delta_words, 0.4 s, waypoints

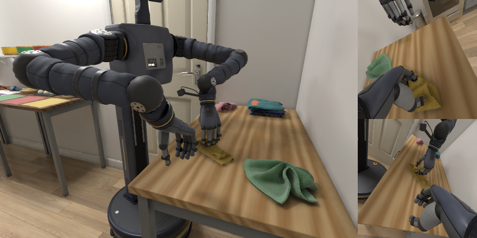R -19 274 482, -1 100 0, 60 0 80, 34, tips 15 22 124, 21 71 125, 4 72 125, -13 72 122, -28 74 109. L 94 333 718, 0 97 23, -3 -23 97, 32, tips 15 -23 124, 21 -70 125, 4 -70 125, -13 -71 122, -27 -73 109. Base. Camera 1172, -1 32 95, 100 2 0

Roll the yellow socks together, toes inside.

R right 0 open 1t500500500i500500500m500500500r500500500l500500500 L up 5 near 5 tipnear 12 open 1t500500500i500500500m500500500r500501500l500500500 B500500500
